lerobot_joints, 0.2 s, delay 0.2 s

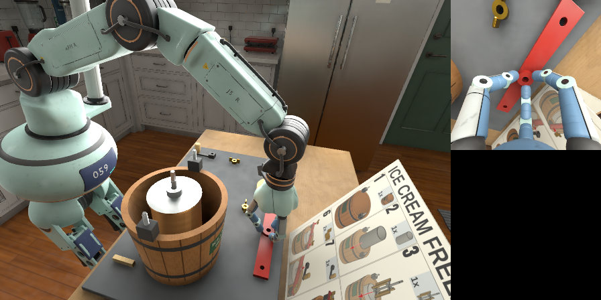R joints 7 57 64 1 52 -8, 621 -77 35, 0 0 -100, 100 1 0, 23, tips 0 -22 146, 18 10 146, -14 8 146. Torso joints 290. Base. Camera 616 -480 499, -23 82 -53, 96 28 2
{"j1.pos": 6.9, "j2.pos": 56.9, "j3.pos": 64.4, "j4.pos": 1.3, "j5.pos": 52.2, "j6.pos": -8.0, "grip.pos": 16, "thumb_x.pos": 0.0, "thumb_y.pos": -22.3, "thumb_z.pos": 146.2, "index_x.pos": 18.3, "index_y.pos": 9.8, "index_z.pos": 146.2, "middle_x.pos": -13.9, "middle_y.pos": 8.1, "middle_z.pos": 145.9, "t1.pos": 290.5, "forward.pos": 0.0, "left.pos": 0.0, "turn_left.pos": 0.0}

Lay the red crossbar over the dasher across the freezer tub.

{"j1.pos": 7.5, "j2.pos": 49.9, "j3.pos": 67.7, "j4.pos": 1.4, "j5.pos": 56.0, "j6.pos": -8.5, "grip.pos": 0, "thumb_x.pos": 0.0, "thumb_y.pos": 3.9, "thumb_z.pos": 131.5, "index_x.pos": -14.0, "index_y.pos": -8.0, "index_z.pos": 123.5, "middle_x.pos": 14.8, "middle_y.pos": -8.8, "middle_z.pos": 123.0, "t1.pos": 290.6, "forward.pos": 0.0, "left.pos": 0.0, "turn_left.pos": 0.0}
